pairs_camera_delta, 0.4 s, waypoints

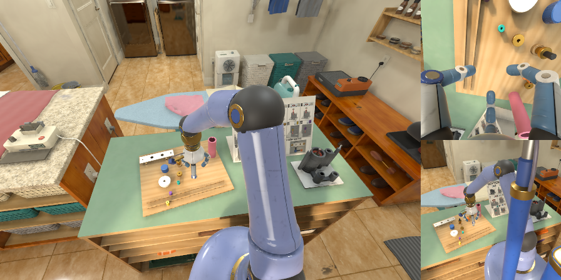R -65 127 794, 1 70 72, -2 -72 70, 61, tips 0 -38 140, 34 20 140, -33 19 140. Base. Camera 750, 0 -69 -72

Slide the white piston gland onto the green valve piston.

position x=-130 y=+36 z=+14 rotation rx=+0.0 ry=-0.7 rz=+0.0 grip=+1 thumb thumb_x=+0 thumb_y=+0 thumb_z=-1 index index_x=+0 index_y=+0 index_z=+0 middle middle_x=+0 middle_y=+0 middle_z=+0
